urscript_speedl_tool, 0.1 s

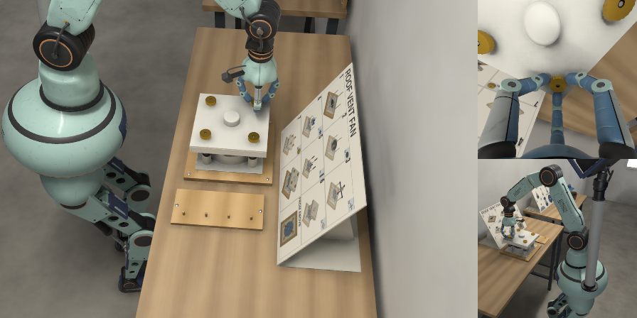R 59 937 982, -2 100 0, 3 0 100, 33, tips 0 -24 146, 21 12 146, -22 12 147. Base. Camera 1071, 1 77 64, 100 -1 0

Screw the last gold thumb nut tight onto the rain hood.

speedl(in_tool([0.000, 0.000, 0.000, 0.04, 0.06, -2.23]), a=5)
rq_move(197)
set_thumb([0.000, 0.000, 0.000])
set_index([0.000, 0.000, 0.000])
set_middle([0.000, 0.000, 0.000])
set_base([0.000, 0.000, 0.00])
